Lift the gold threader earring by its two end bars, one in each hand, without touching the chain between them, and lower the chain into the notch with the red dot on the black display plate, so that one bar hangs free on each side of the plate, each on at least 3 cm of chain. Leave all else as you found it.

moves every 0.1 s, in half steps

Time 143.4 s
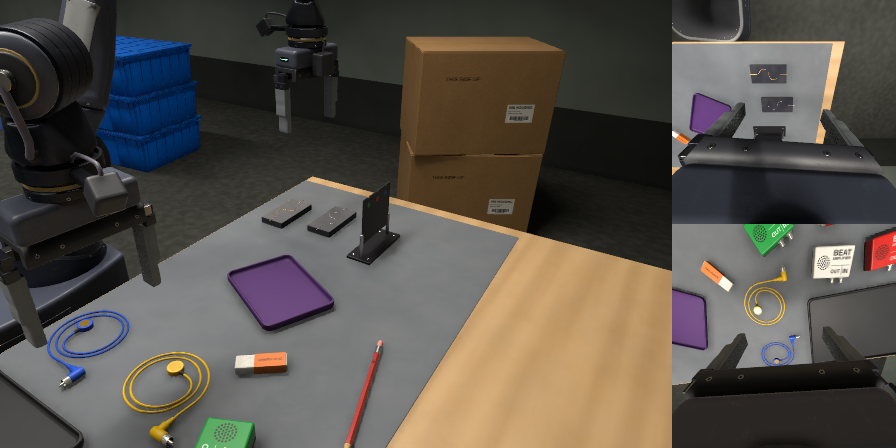C529 R442581349500600500438500422110e365508347 L490569465500600500562500578110e412502468

R498498501500500500460 L497498499500500500460
R501500515499492498460 L498500501500506500460
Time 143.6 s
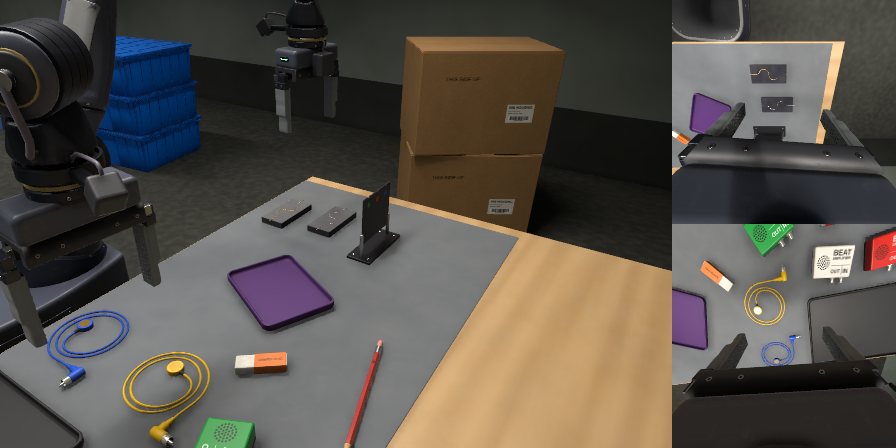C529 R442581350500600500438500421110e365508347 L490569465500600500563500578110e412502468

R508502538501482497460 L497504503497516499460
R518506566500468496500 L496510506496530500500
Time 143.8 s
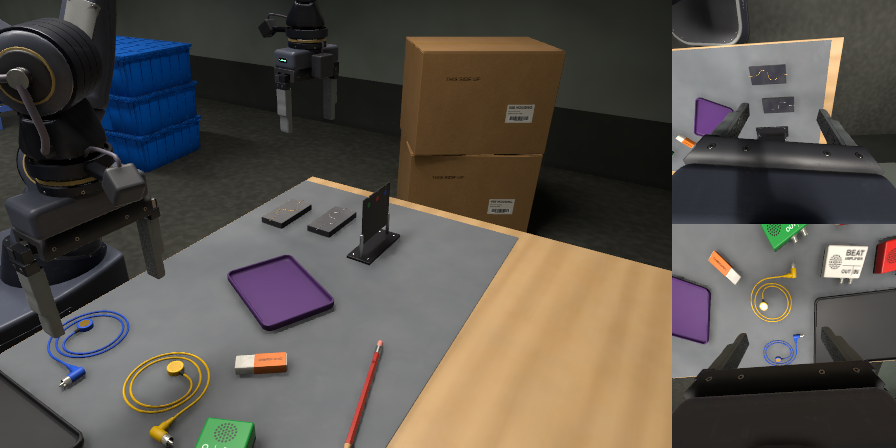C529 R443582355501600500446501416099e365508348 L490570466500600499569501573091e412502469

R527510593500454496460 L497516508496540500460
R530512606502448493460 L497520510495546498460
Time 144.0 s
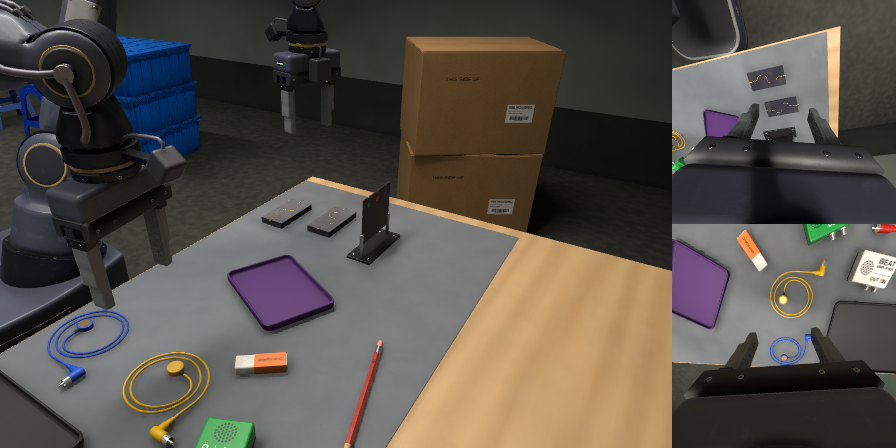C529 R446583363502600500458501409077e368509351 L490571467500600498577502564070e412502469

R530514608502446493463 L495522508493548498470
R530514608502446493500 L493524509493548498500
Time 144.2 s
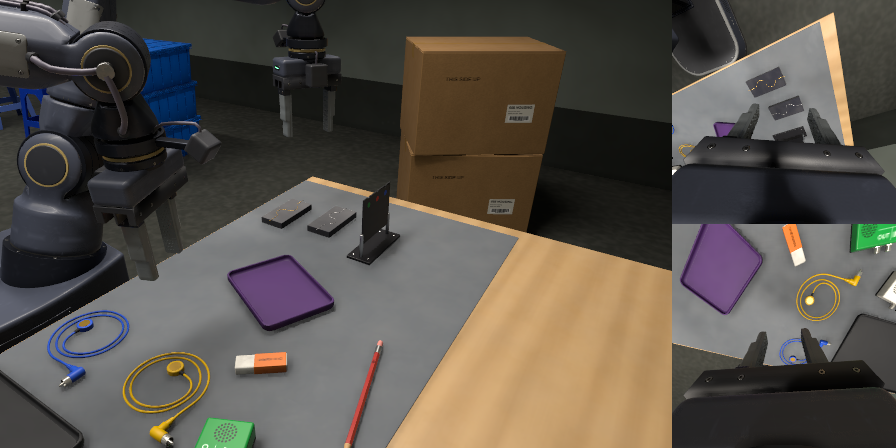C529 R450585378505600502482503402041e372511354 L489575468499600494589503545070e412502469

R531516610502446493500 L495528508493548498500
R531518610502446493500 L497532510495548498500
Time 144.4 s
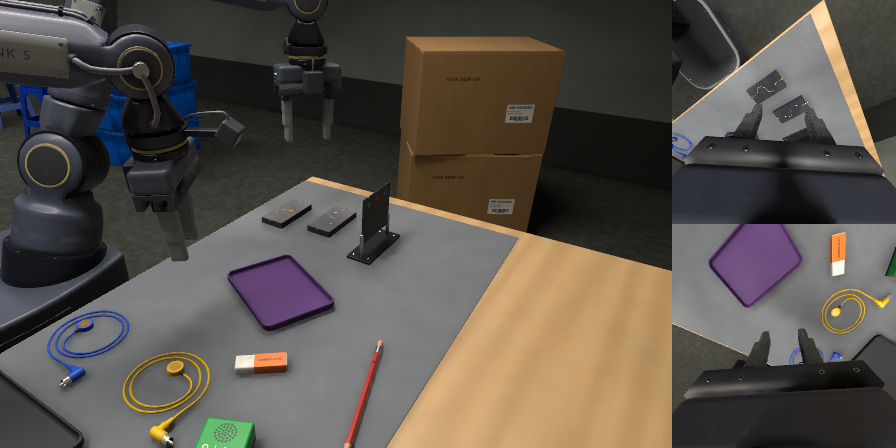C529 R454587390507600504503503400040e377513359 L489578469499600492596503527054e413502469

R531520610502446493500 L495534510496548500500
R531522610502446493500 L495534508493548498500
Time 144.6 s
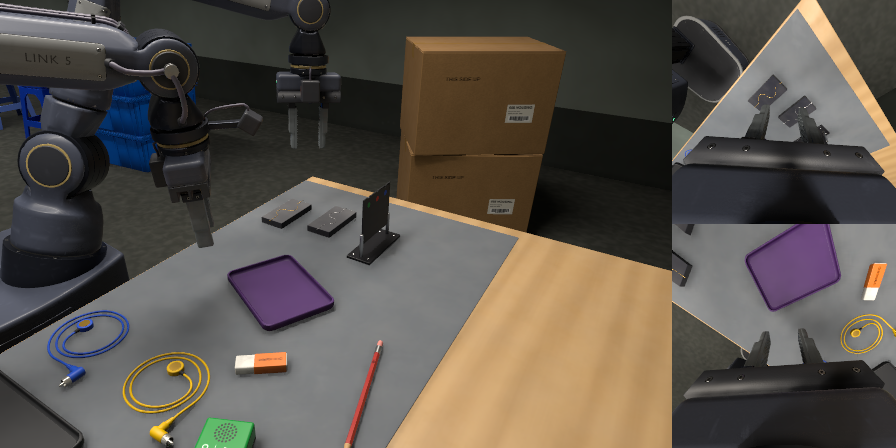C529 R457589402508600506524504403040e382517364 L489582470497599490600504509040e415503469

R530524608502448493500 L495536508493548498500
R528524609502448493500 L495540510495548498500
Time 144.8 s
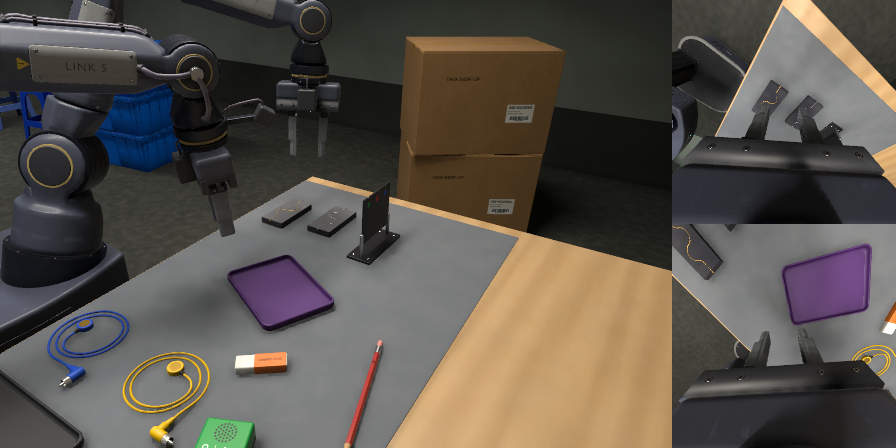C529 R461592415509599508543503410040e387522370 L489587471496599488599503490040e417504469

R528526607502448493500 L495542508495548498500
R528528609503446490500 L495546508493548498500
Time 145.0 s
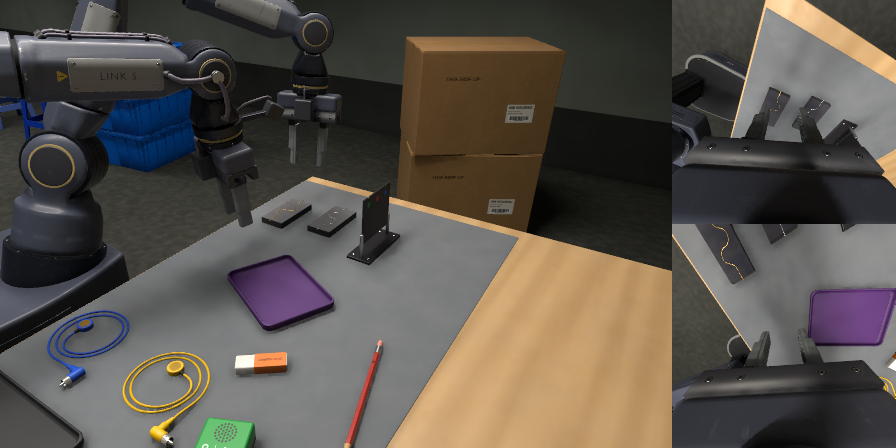C529 R464596427509599510561503421040e392528377 L489592472494599487596502472040e419505470

R530528606503448492500 L495546510494546500500
R525526595502454493500 L495542508496542500500
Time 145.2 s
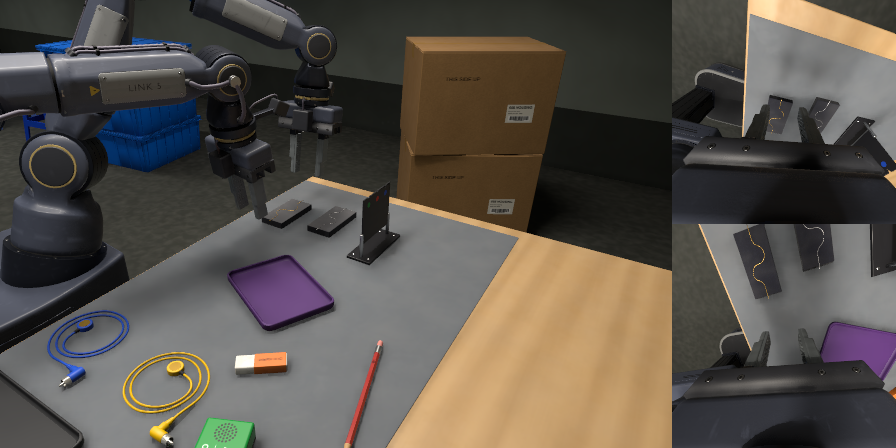C529 R468599438509599513575502434040e396536385 L488597473492599486590501456040e422506470

R519522572500464494500 L496532506497532499500
R510510543500478496500 L495518504497520499500
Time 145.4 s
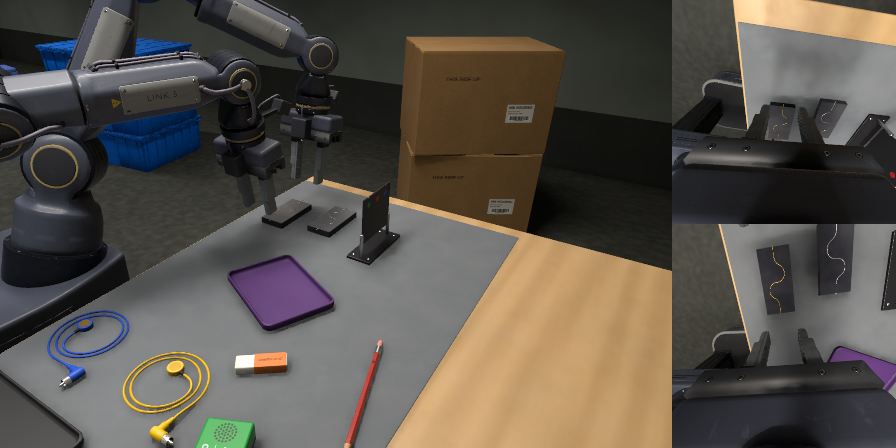C529 R469601445509599514583500444040e398544393 L488601474490598486585501447040e424507471

R503504518 L496508501
L497500499
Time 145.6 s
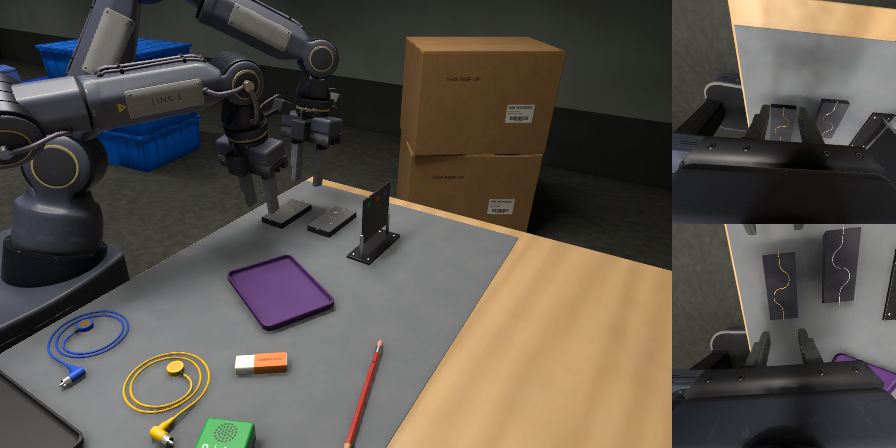C529 R470601447509599514584500445040e398547396 L488601474490598485583500445040e425508471

R497498499502500499500
hold
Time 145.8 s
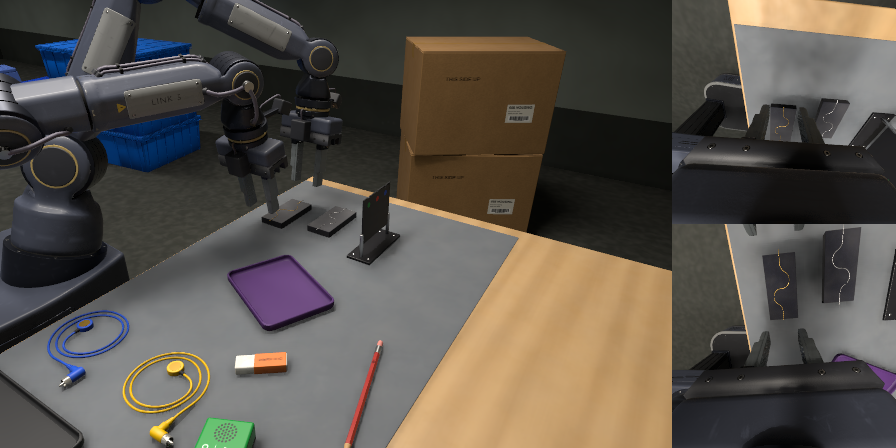C529 R470601447509598515584500445040e398547396 L488601474490598485584500445040e425508471

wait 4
R496496500 L496496500
hold
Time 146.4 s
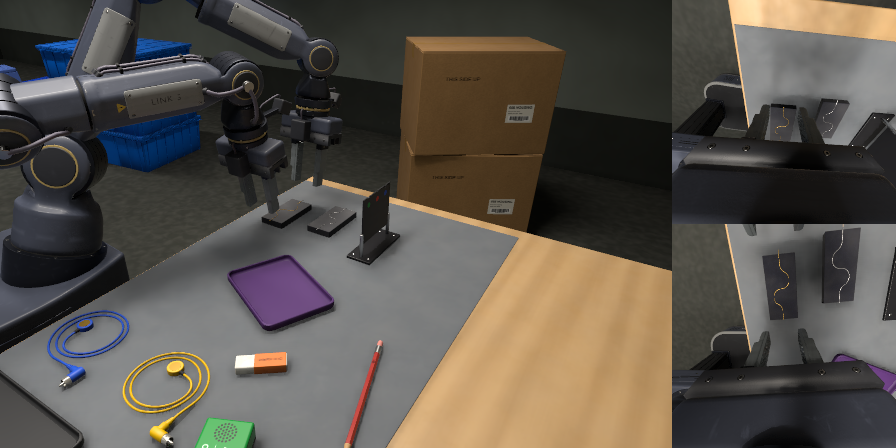C529 R470601447510598515584500445040e398547395 L488601474490598485584500445040e424508471

hold
hold
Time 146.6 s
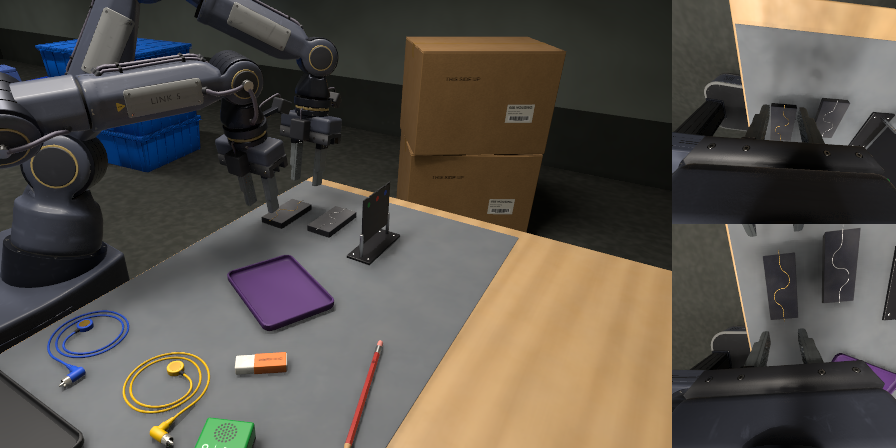C529 R470601447510598515584500445040e398547395 L488601474490598485584500445040e424507471

R498512501500500500470 L497512497500500500470
R498526501500498500500 L496526495
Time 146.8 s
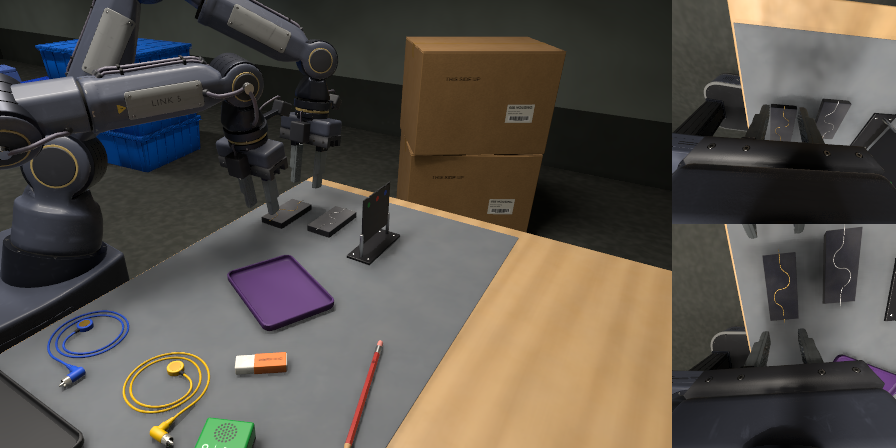C529 R470603447509598515584500445040e398547395 L488603473490598485584500445040e425508471

R498534501 L495532498
R498532501 L496528500501498497500
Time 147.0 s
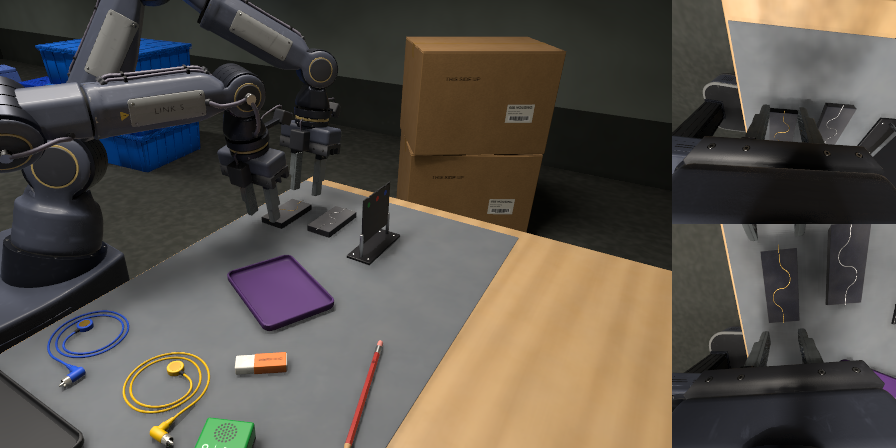C529 R470607447509598515584500446034e399548395 L487607473490598485584500445038e426509471

R498526501 L497524499
R499520503 L497520497
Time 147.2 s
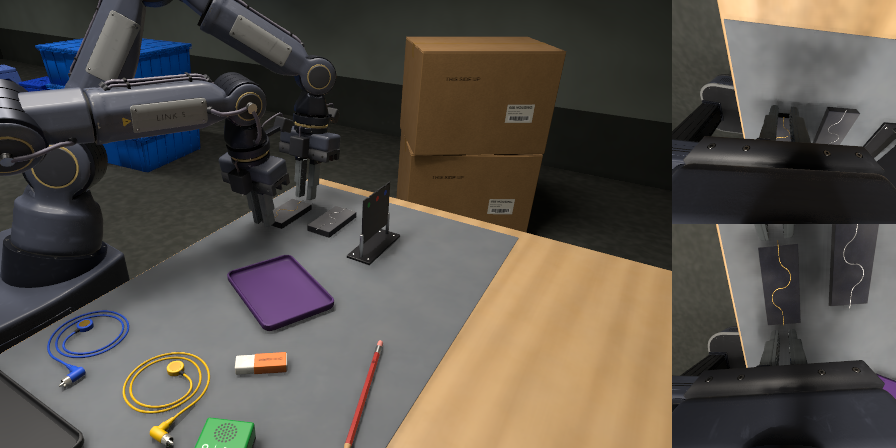C529 R470610447509598515584500446010e399549395 L487609473491599486584500446011e427509471

R500510504 L494512496500500500500
R500504506 L494504496
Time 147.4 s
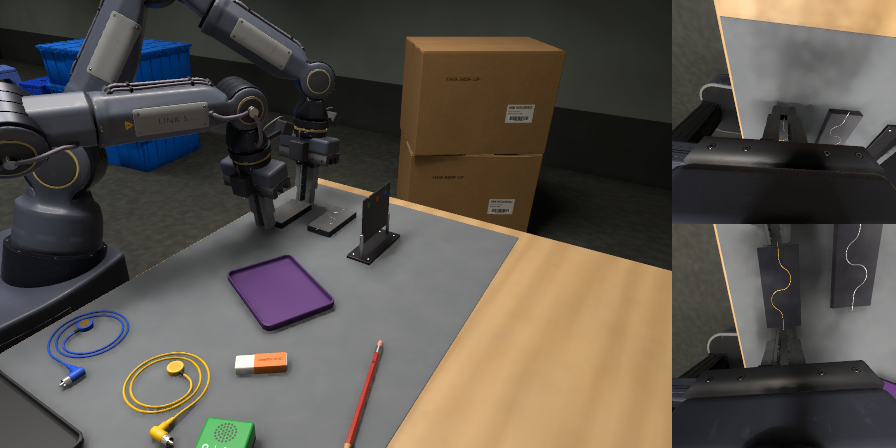C529 R471611448509598515584500446010e399550395 L487611473491599486584500446010e427509471

R500498504 L494498496
R499498503 L496496495
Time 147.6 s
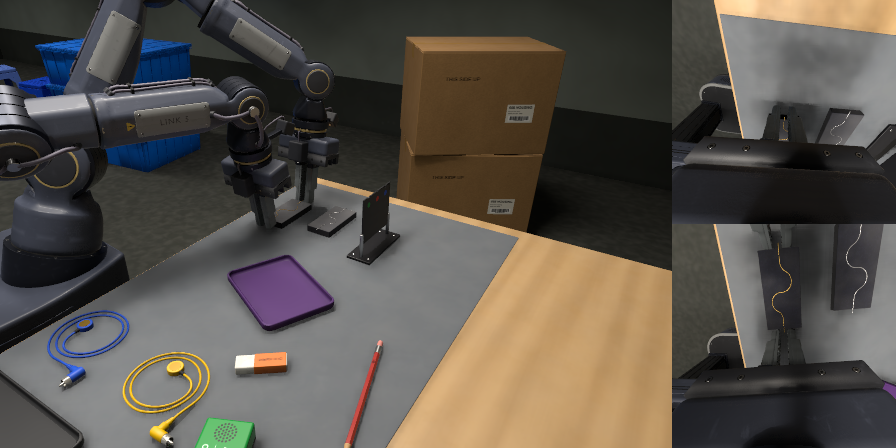C529 R471611448509598515584500446010e399551396 L487611472491599486584500446010e427509471

R501498502 L496498495
hold
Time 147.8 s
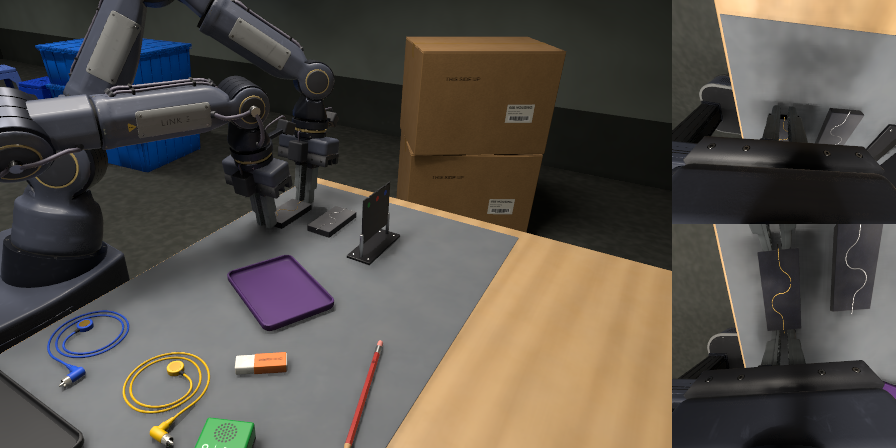C529 R471611448509598515584500446010e400552397 L487611472491599486584500446010e427509471

hold
R498498501499498498496 L494498496498500501496
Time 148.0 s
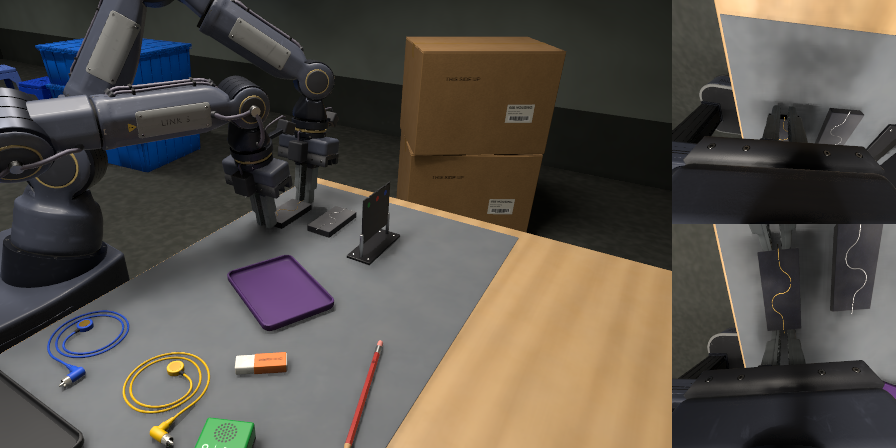C529 R471611448509599515584500446010e400552397 L487611472491599486584500446010e427509471

hold
R498498501500500500500
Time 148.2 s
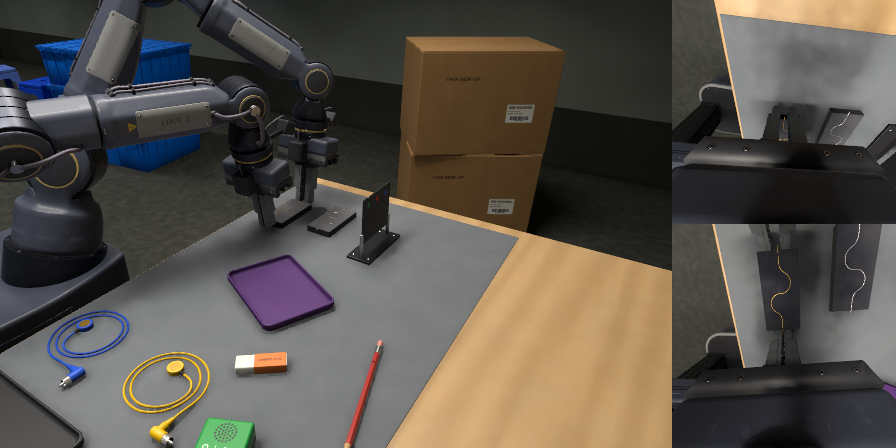C529 R471611448509599514584500446002e399552397 L487611472491599486584500446010e427509471

hold
L497498493
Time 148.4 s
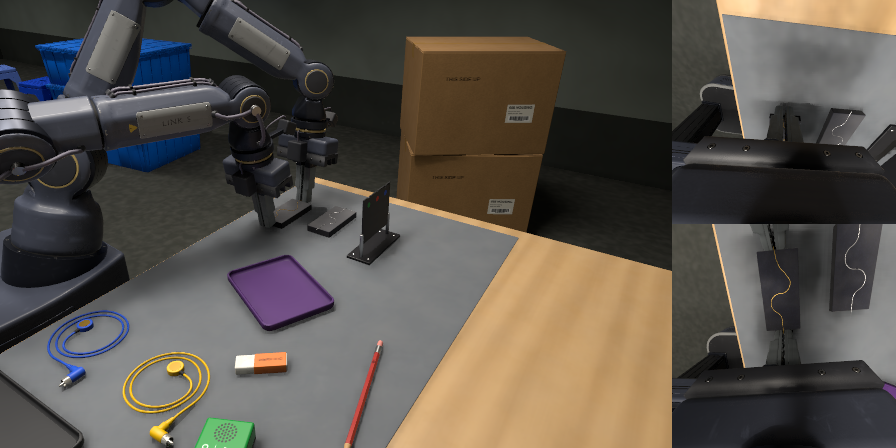C529 R471611448509599514584500446002e400553398 L486611473491599486584500446003e427509471

hold
hold
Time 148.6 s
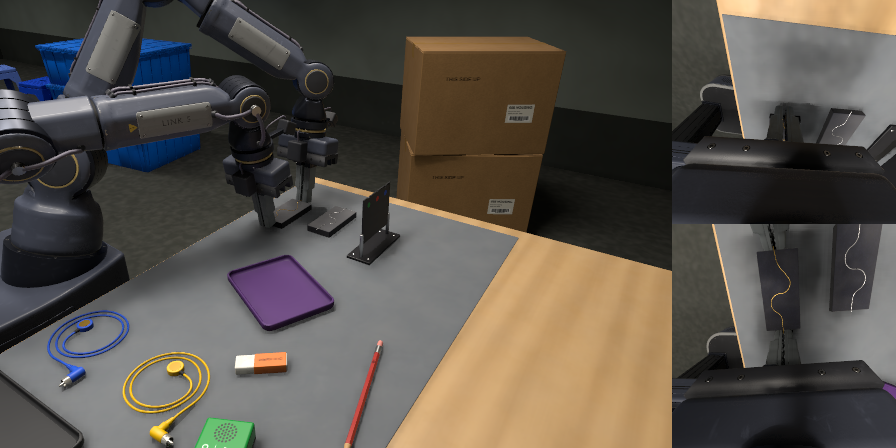C529 R471611448509599514584500446002e400553398 L486611473491599486584500446003e427509471

R496500501502500499495 L497498493498500501495
hold
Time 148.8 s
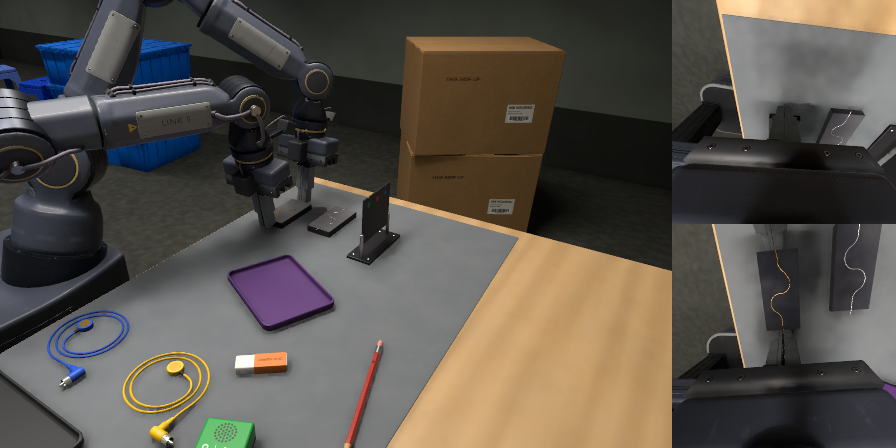C529 R471611448509599514584500446000e400553398 L486611473491599487584500446000e427509471

hold
hold
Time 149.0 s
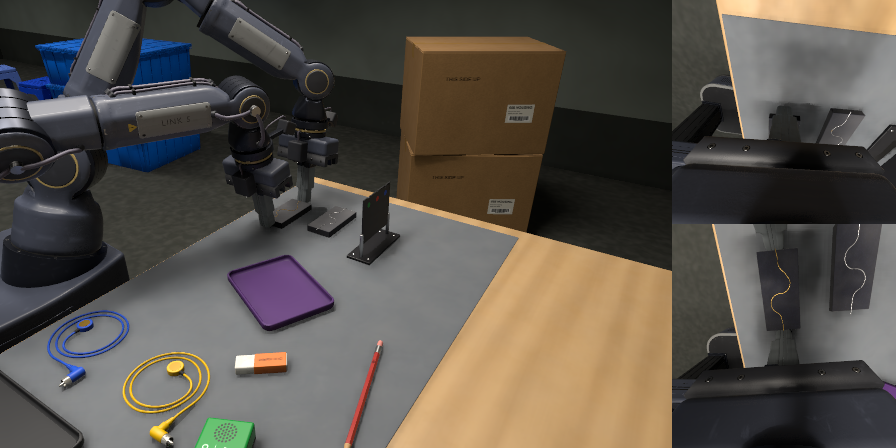C529 R471611448509599514584500446000e400552397 L487611473491599487584500446000e427509471

R496498501 L497496493
R496494500 L498492494
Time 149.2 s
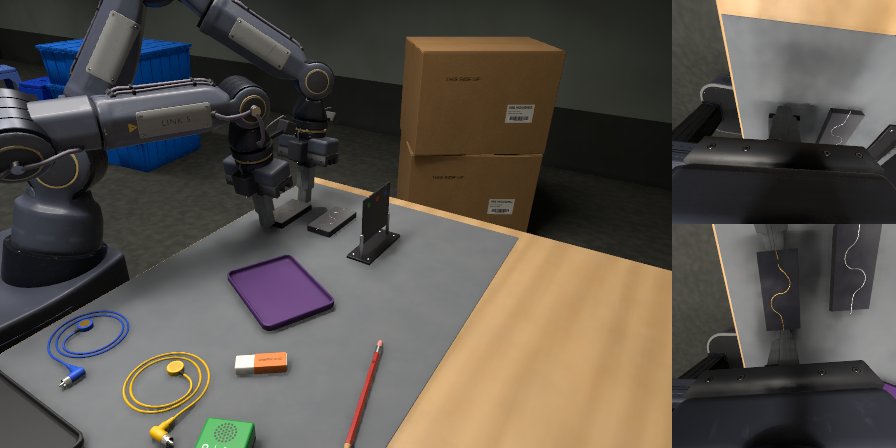C529 R471611448509599514584500446000e400552397 L487611473491599487584500446000e427509471

R493488498 L499488496
R495482498 L497482497
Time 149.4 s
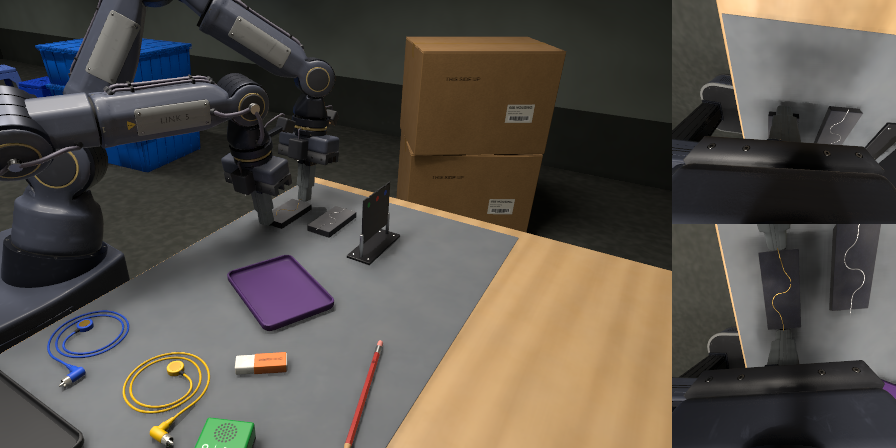C529 R471609448509599515584500446000e399551397 L487609472491599486584500446000e427509471

R497480497 L497480499
R496488500 L498486501
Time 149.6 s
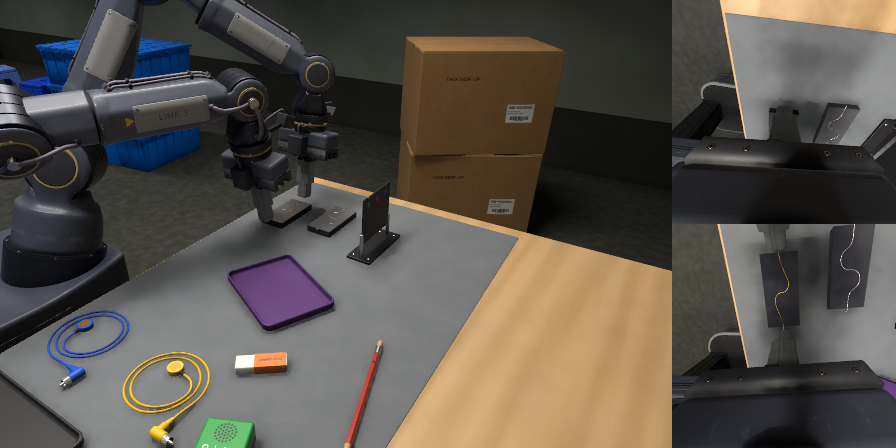C529 R471607448509598515584500446000e399551397 L487607472491599486584500446000e426508471

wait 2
R497498499
hold
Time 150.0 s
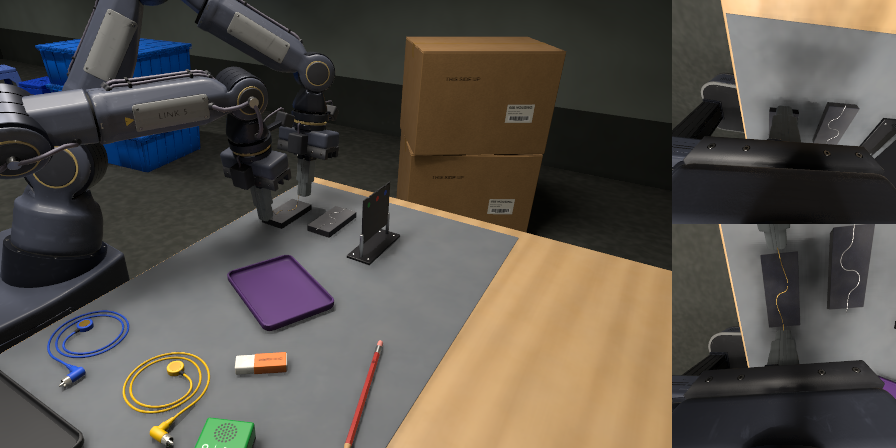C529 R471607448509598515584500446000e399551397 L487607472491598486584500446000e426508471

R497496499 L499494498
R497478497501500497500 L505476496499504498500
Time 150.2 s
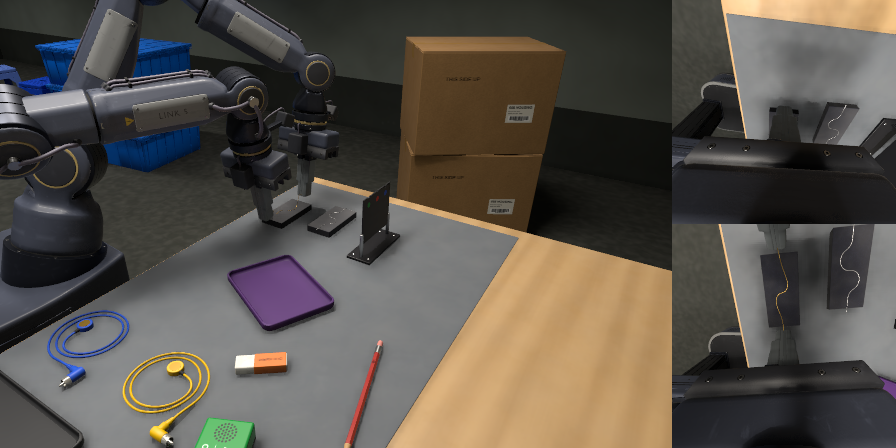C529 R471607448509598515584500446000e399551397 L487607472490598486584500446000e426508471

R499456496504502494500 L514456491499506498500
R502434493511506489500 L527434481497512497500
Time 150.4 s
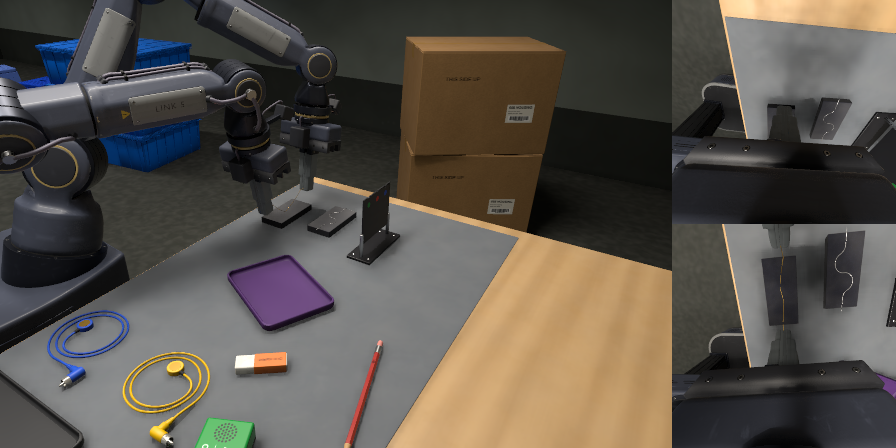C529 R471603448511598516584499446000e398548396 L488602471491599485583499444000e425508471

R505426490515508484500 L542422469494518496500
R513430489518510480500 L551426455492520495500
